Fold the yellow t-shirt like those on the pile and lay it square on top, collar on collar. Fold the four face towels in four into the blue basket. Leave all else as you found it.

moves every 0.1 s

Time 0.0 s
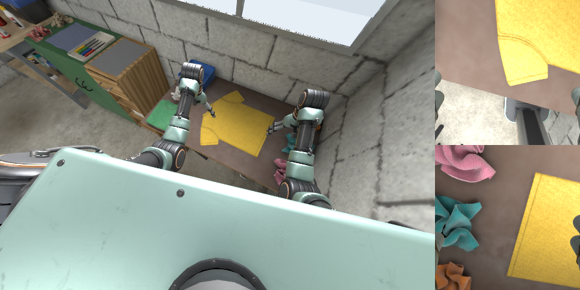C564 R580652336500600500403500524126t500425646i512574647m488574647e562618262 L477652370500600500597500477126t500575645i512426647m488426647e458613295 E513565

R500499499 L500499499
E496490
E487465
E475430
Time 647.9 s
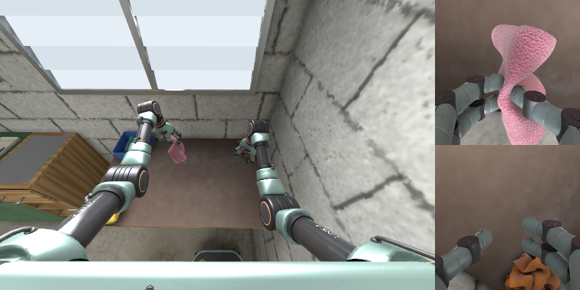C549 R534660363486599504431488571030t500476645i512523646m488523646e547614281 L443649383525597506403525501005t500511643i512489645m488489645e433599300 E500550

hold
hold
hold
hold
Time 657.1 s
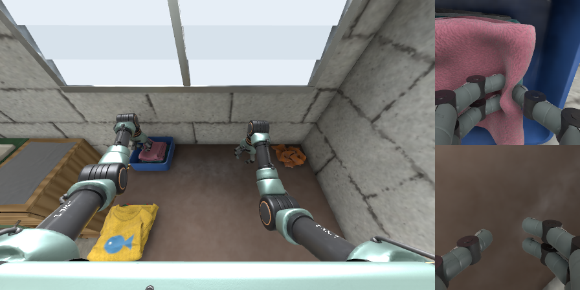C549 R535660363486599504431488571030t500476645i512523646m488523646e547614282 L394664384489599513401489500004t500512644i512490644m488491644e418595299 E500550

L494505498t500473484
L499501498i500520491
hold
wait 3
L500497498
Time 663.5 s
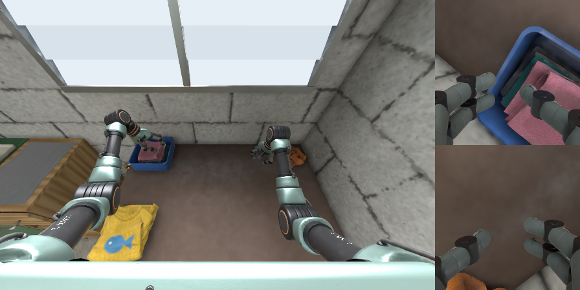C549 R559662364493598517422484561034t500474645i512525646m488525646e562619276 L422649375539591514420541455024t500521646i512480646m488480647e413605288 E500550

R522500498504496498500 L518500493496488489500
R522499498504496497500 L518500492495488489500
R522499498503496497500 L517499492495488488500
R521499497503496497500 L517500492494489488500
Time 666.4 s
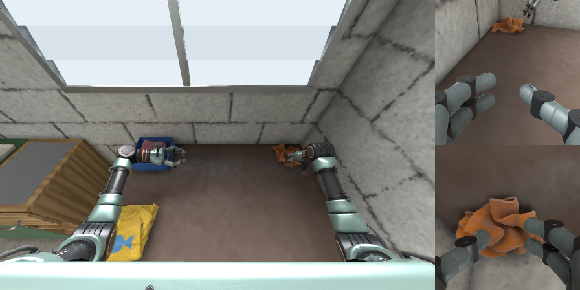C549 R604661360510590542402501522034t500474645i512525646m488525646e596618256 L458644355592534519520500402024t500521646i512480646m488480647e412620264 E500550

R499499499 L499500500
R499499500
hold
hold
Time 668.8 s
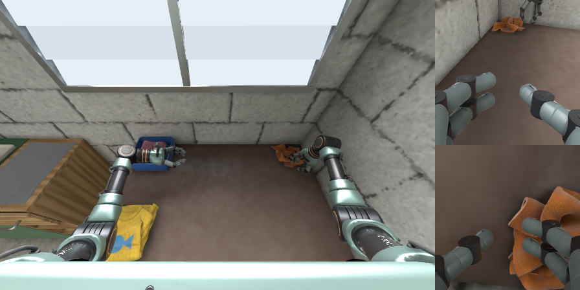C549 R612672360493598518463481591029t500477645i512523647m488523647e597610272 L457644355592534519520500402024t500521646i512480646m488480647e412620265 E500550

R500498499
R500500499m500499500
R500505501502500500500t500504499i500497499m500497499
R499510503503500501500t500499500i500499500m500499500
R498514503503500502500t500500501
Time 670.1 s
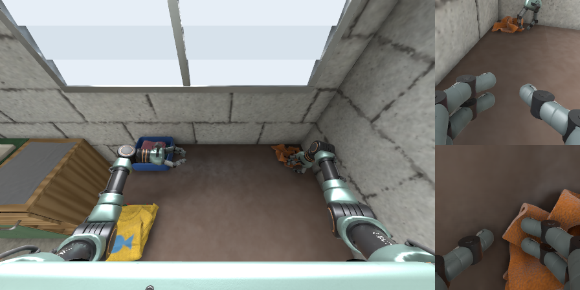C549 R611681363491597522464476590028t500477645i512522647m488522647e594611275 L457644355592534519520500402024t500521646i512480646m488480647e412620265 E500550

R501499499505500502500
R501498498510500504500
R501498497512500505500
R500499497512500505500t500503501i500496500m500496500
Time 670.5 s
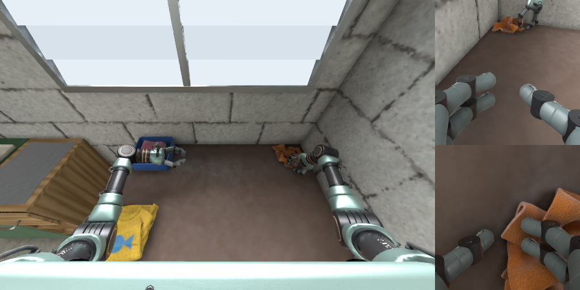C549 R611681363487594533465465587027t500477645i512522647m488522647e597612268 L457644355592534519520500402024t500521646i512480646m488480647e412620265 E500550

R500500499510500504500t500504501i500495500m500495500
R499500501508500504500i500495500m500495500
R499501502507500503500t500501500i500499500m500499500
R499501502506500503500t500507498i500495499m500495499
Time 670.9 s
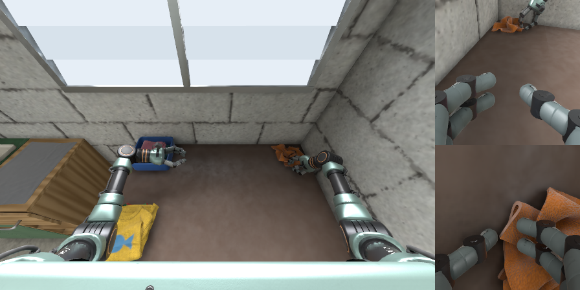C549 R611681364482588545467452581018t500482645i512517647m488517647e600613263 L457644355592534519520500402024t500521646i512480646m488480647e412620265 E500550

R498501501507500503500t500512496i500490497m500490497
R499501501507500503500t500515494i500488496m500488496
hold
Rt500504499i500496499m500496499
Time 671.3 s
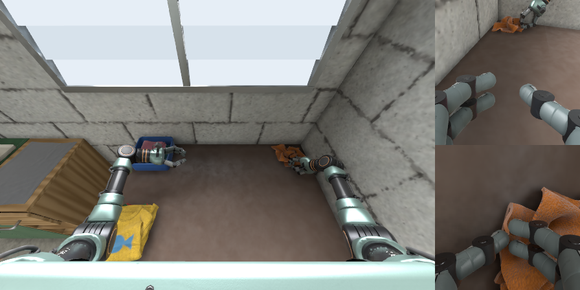C549 R611681365480584551469445578000t500493641i512509644m488506643e600614261 L457644355592534519520500402024t500521646i512480646m488480647e412620265 E500550

Rt500499501i500499500m500501501
Rt500497502i500500501m500503502
Rt500497502i500500501m500503502
R500498498499500499500t500495502i500503501m500505502
R500497497498500499500t500490502i500509501m500510502
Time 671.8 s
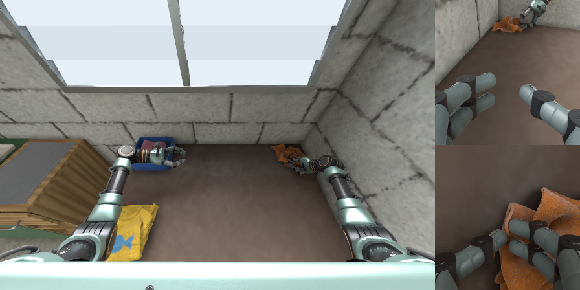C549 R611681365480584550469446578002t500490644i512510645m488509645e600614261 L457644355592534519520500402024t500521646i512480646m488480647e412620265 E500550

R500497497497500499500t500487502i500512501m500513501
R500497498497500499500t500489501m500511501
R499498498497500499500
R500498497497500499500t500495500
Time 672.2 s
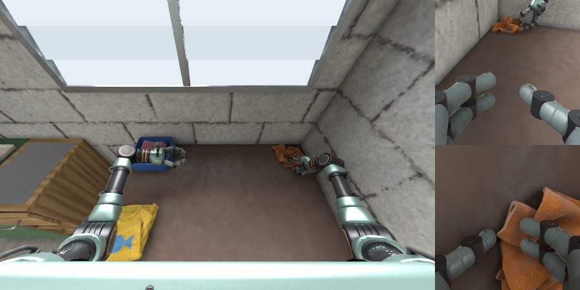C549 R611681364481586547468450580025t500479645i512521646m488521647e600614261 L457644355592534519520500402024t500521646i512480646m488480647e412620265 E500550

R500498497497500498500t500496501
R500498497497500498500t500496501i500501500
Rt500497501
Rt500497501
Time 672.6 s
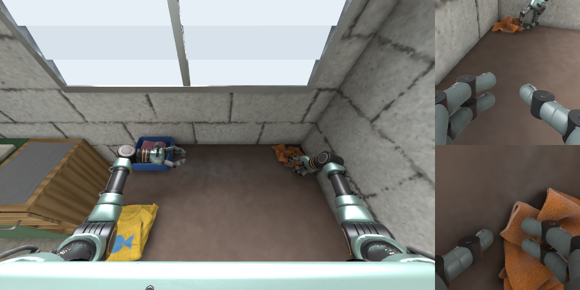C549 R611680363483588543467453582029t500476645i512522646m488522647e600614262 L457644355592534519520500402024t500521646i512480646m488480647e412620265 E500550

R500499499
hold
R500499499499501500500t500497501i500501500m500501500
R498500500494505499500
R497500502489509497500t500497501
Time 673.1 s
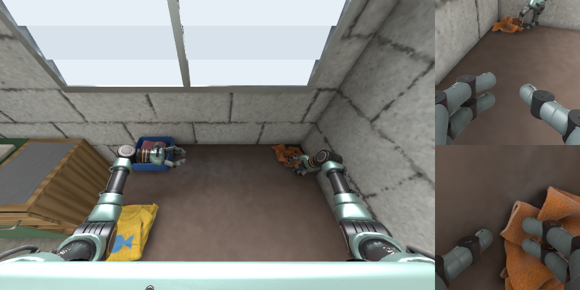C549 R611680364486591539470458586030t500476646i512523646m488523647e599613264 L457644355592535519520500402024t500521646i512480646m488480647e412620265 E500550

R496500503487512496500
R496500503486512496500
R497500505486508496500
R498499507488503496500
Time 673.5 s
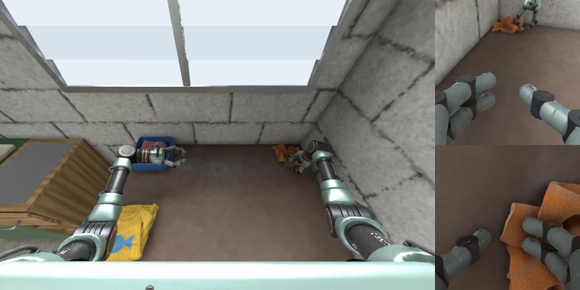C549 R610681365495597522481478596032t500474646i512523646m488523647e593611274 L457644355592534519520500402024t500521646i512480646m488480647e412620265 E500550

R498499505493500498500t500499500
Rt500501499
Rt500502499
R501498498500500500500
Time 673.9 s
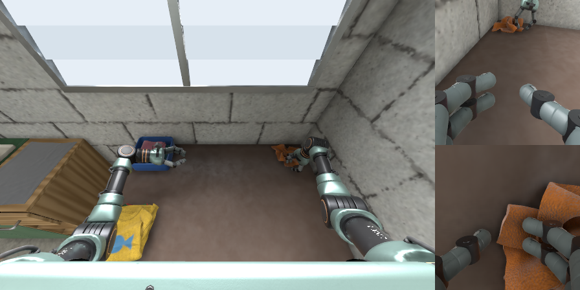C549 R610681366496598518480482596031t500475646i512523646m488523647e590609280 L457644355592534519520500402024t500521646i512480646m488480647e412620264 E500550

hold
R500499499
hold
hold
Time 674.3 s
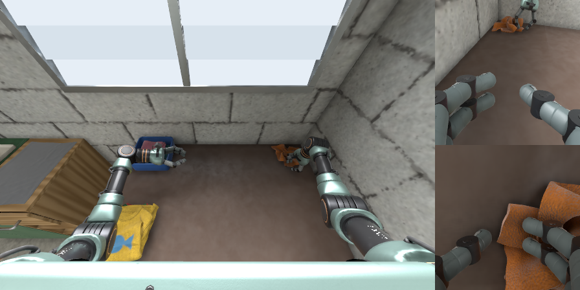C549 R610681366496598517480482596031t500475645i512523646m488523647e590609280 L457644355592534519520500402024t500521646i512480646m488480647e412620264 E500550

R500500499
R500501499
R499502499
R499502500
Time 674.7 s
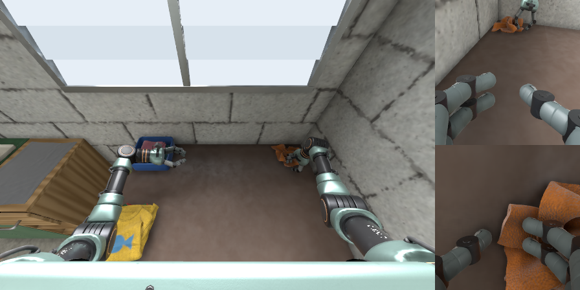C549 R610682366496598517480482596031t500475645i512523646m488523647e590609281 L457644355592534519520500402024t500521646i512480646m488480647e412620265 E500550

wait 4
R499502499m500501500
Rt500501501
hold
hold
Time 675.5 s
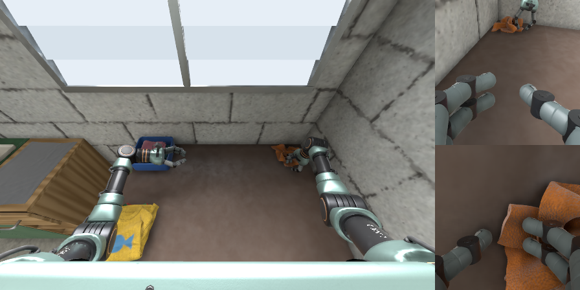C549 R610682366496598517480482596031t500476646i512523646m488523647e590609281 L458644355592534519520500402024t500521646i512480646m488480647e413620265 E500550

R499502500501500500500t500502500i500499500m500498500
R499502501503500501500t500506498i500496499m500495499
R499502502505500501500t500511496i500491498m500491498
R499502502505500501500t500518493i500486496m500486496
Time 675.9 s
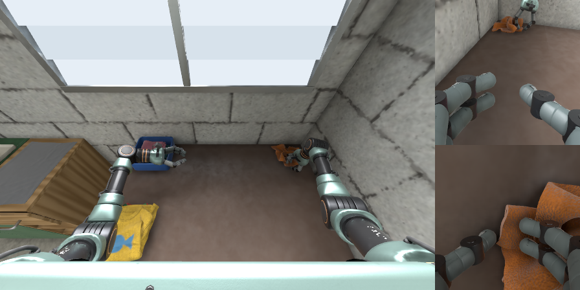C549 R610682367496598521480479596019t500482643i512518645m488518646e590609280 L457644355592534519520500402024t500521646i512480646m488480647e412620265 E500550

R499500501505500501500t500520492i500484495m500484495
R500499500505500501500t500520490i500482493m500482493
R500500500505500501500t500514494i500486495m500486495
R499500500505500501500t500509498i500491498m500490497
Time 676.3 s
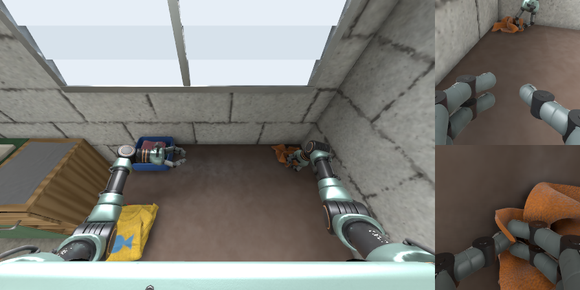C549 R610682368495596528480472594000t500495639i512508643m488508643e591611277 L457644355592534519520500402024t500521646i512480646m488480647e412620265 E500550

R499500501504500501500t500508498
R499501502504500501500
R499501503505500501500t500510496i500490496m500489496
R499500502505500501500t500509496m500490496
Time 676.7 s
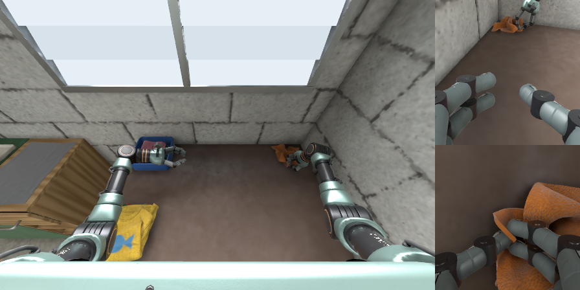C549 R609682369493594533481466592000t500495641i512508644m488508644e592612274 L457644355592534519520500402024t500521646i512480646m488480647e413620265 E500550

Rt500514493i500486494m500486494
R500501501501500501500t500515493
Rt500519489i500483491m500482491
R500501500t500520488i500482491m500481491
Rt500520487i500481490m500480490
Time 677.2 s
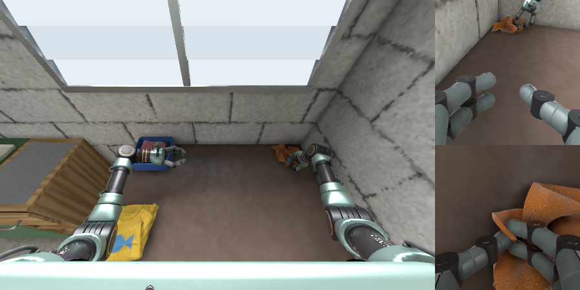C549 R609682369493593535481464591000t500496641i512507644m488507644e593612273 L458644355592534519520500402024t500521646i512480646m488480647e413620265 E500550

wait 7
R500498499
R499496499
R499494498
R499492498499500499500
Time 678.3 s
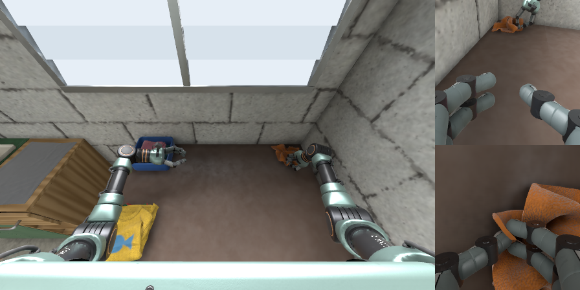C549 R609681369493593535481464591000t500496641i512507644m488507644e593613272 L457644355592534519520500402024t500521646i512480646m488480647e412620265 E500550

R499491497
R499490497499500500500
R498488495498500500500
R496484494497500499500
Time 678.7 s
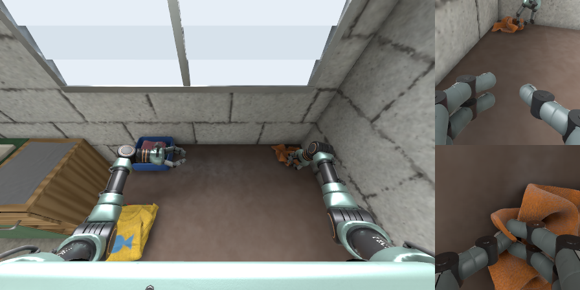C549 R609677368493594533481466592000t500496641i512507644m488507644e594613271 L457644355592534519520500402024t500521646i512480646m488480647e412620265 E500550

R495483492497500499500
R496482492497500500500
R496482492497500500500
R496483492497500499500
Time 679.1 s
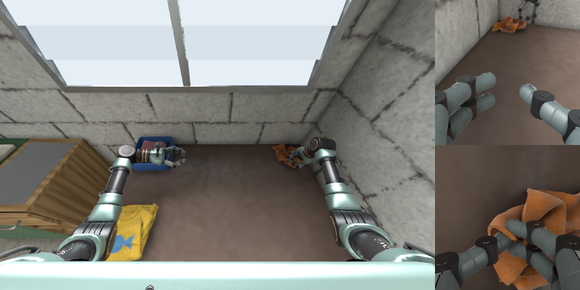C549 R607670365494596529481470594000t500496641i512507644m488507644e595613270 L457644355592534519520500402024t500521646i512480646m488480647e412620265 E500550

R497489494
R499495497499500500500
hold
hold
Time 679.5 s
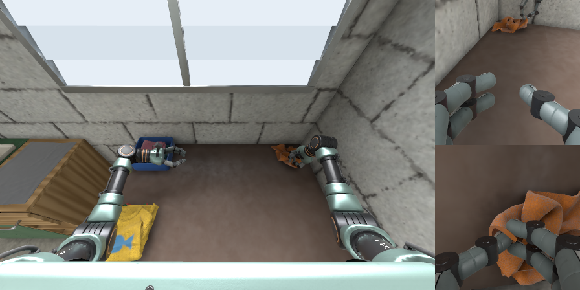C549 R606668364495596527481472594000t500496641i512507644m488506644e595613269 L457644355592534519520500402024t500521646i512480646m488480647e412620265 E500550

hold
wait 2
R499495499e499496502 L500495498e501496501
R499488499e499488502 L500488499e501488501
R500479499e499480502 L500479499e500480502
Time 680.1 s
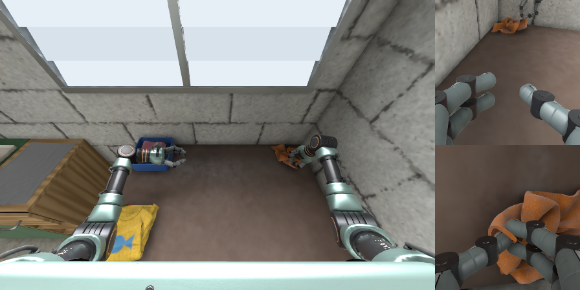C549 R606668364494596527481472594000t500496641i512507644m488506644e595613269 L458644355592534519520500402024t500521646i512480646m488480647e412620264 E500550

R500473499e500477502 L499473499e500477501
R500473499e500477502 L499473498e499478501
R500474499e500478502 L500475498e500478501
R500476499e499478502 L500477499e501478502
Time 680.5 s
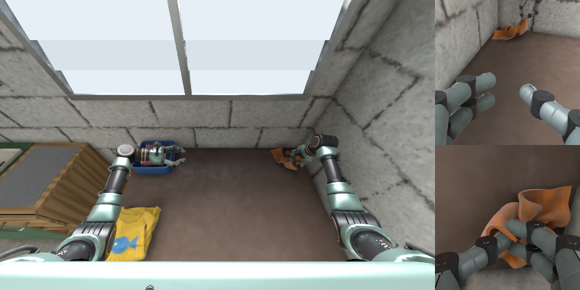C549 R606666364495596527481472594000t500496641i512507644m488506644e596613269 L457642355592534519520500402024t500521646i512480646m488480647e412620264 E500550

R499477499e499478502 L500477499e501478502
R499479499e499478501 L500478499e501478502
R499478499e499478501 L500479499e501478502
R500480498e498478501 L499481499e502478502
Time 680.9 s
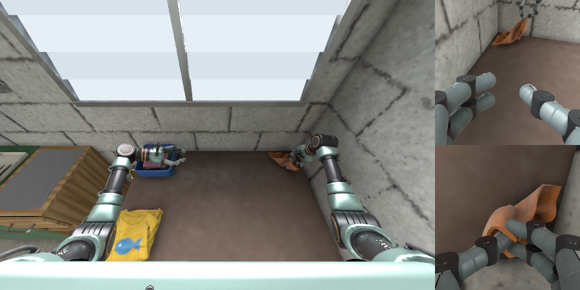C549 R606666364494596527481472594000t500496641i512507644m488506644e595613269 L458643355592534519520500402024t500521646i512480646m488480647e412620264 E500550

R500486498e497481502 L499486499e502480502
hold
hold
hold
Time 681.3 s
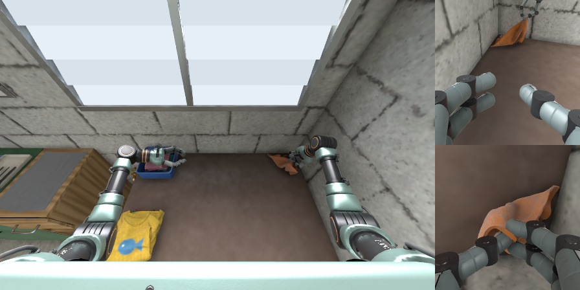C549 R606668364494596527481472594000t500496641i512507644m488506644e595613269 L457645355592534519520500402024t500521646i512480646m488480647e412620265 E500550

L500498499
R500497499
hold
hold
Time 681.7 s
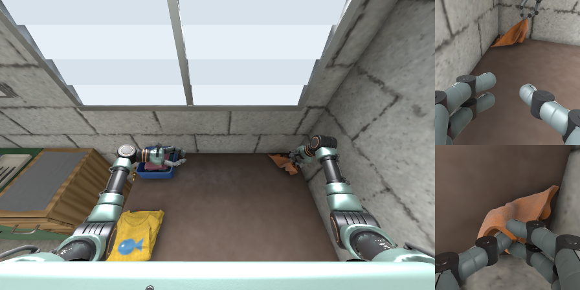C549 R606668364494596527481472594000t500496641i512507644m488506644e595613269 L457644355592534519520500402024t500521646i512480646m488480647e412620264 E500550

hold
hold
R487492501500500502500
R474486503500501503500
R467482504499502504500
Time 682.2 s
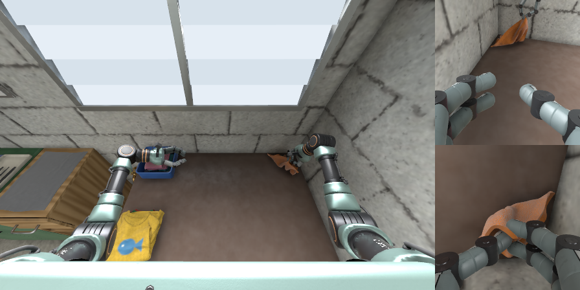C549 R601665364492596527482472594000t500496641i512507644m488506644e593614270 L457644355592535519520500402024t500521646i512480646m488480647e412620264 E500550

R468482504499502504500
R469482504499501505500
R469483504499501505500
R470484504499501504500
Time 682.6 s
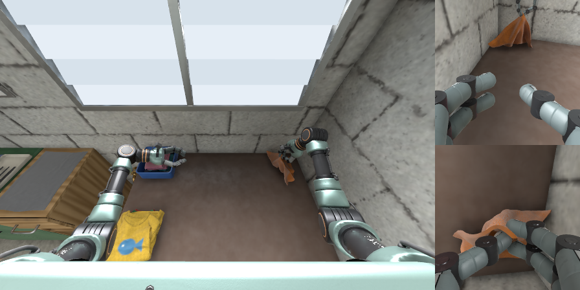C549 R588659367487596526486472595000t500496641i512507644m488506644e588615273 L457644355592534519520500402024t500521646i512480646m488480647e412620264 E500550

R470484504499501504500
R470483503499501504500
R470482503500502504500
R471484503499502504500
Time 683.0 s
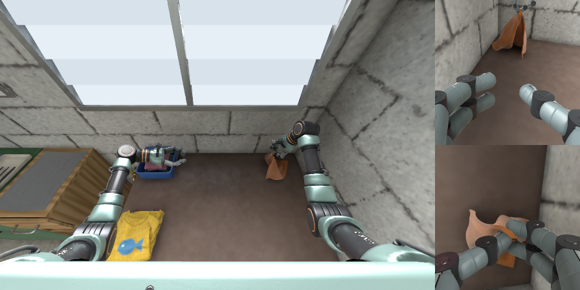C549 R576652368483595525489473596000t500496641i512507644m488506644e581615276 L457644355592534519520500402024t500521646i512480646m488480647e412620264 E500550

R471483503499501504500
R472483503499501504500
R472484502499501504500
R472483502499501504500
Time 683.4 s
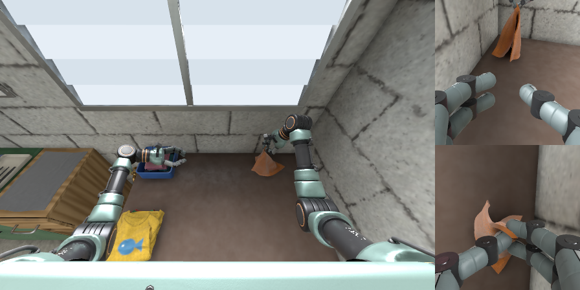C549 R563646370478594524492474596000t500496641i512507644m488506644e574615280 L457644355592534519520500402024t500521646i512480646m488480647e412620264 E500550

R473483502499501503500
R473483501499501503500t500520487
R474483501499502503500
R474482501499502503500
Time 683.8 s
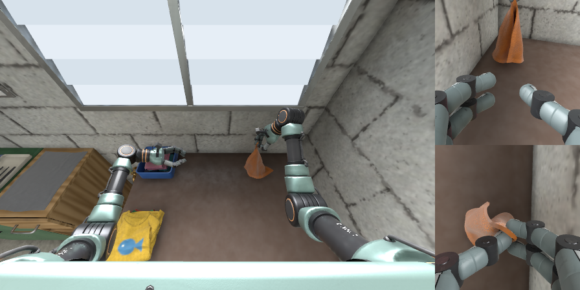C549 R552639371474594523495475597000t500496641i512506644m488506644e566614283 L457644355592534519520500402024t500521646i512480646m488480647e412620264 E500550

R474483501499501503500
R475482500499501504500
R476483499499501504500
R476482499499501503500
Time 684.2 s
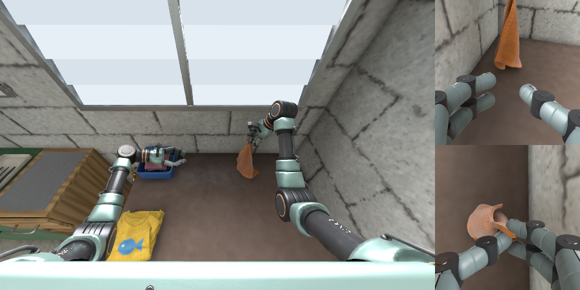C549 R541632372470593522498476597000t500496641i512506644m488506644e559612286 L457644355592534519520500402024t500521646i512480646m488480647e413620264 E500550

R476482499499501503500
R476482498499502503500
R477483498499502503500
R478482497499501503500
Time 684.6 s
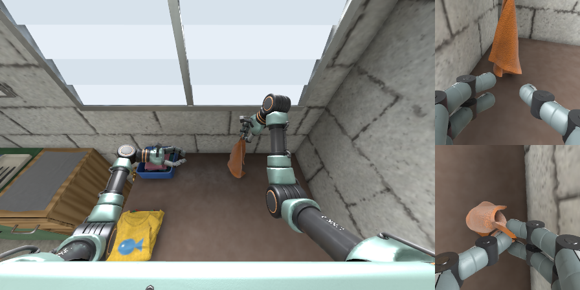C549 R531625372467592522501478597000t500496641i512506644m488506644e551609289 L458644355592534519520500402024t500521646i512480646m488480647e413620264 E500550

R478482496499501503500
R478482496499501503500
R481483496499501503500
R488488497499501502500
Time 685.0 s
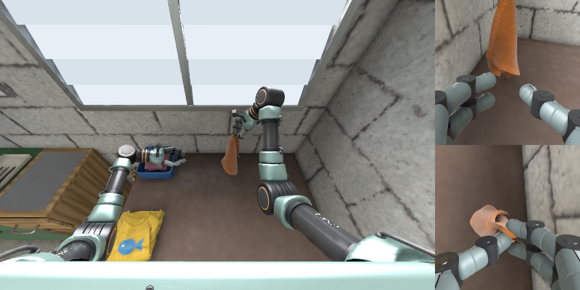C549 R522618371463591521504479598000t500496641i512506644m488506644e545607291 L458644355592534519520500402024t500521646i512480646m488480647e413620264 E500550

hold
hold
hold
hold
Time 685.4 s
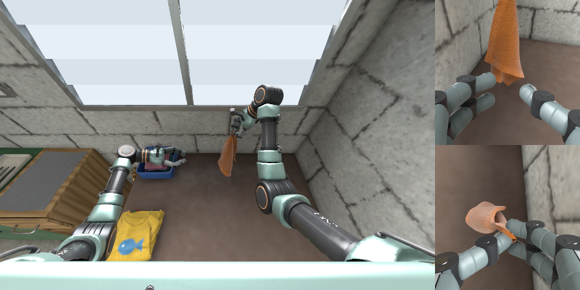C549 R521617371463591520504480598000t500496641i512506644m488506644e544606291 L458644355592534519520500402024t500521646i512480646m488480647e413620264 E500550

hold
R501499498
R502499498
hold
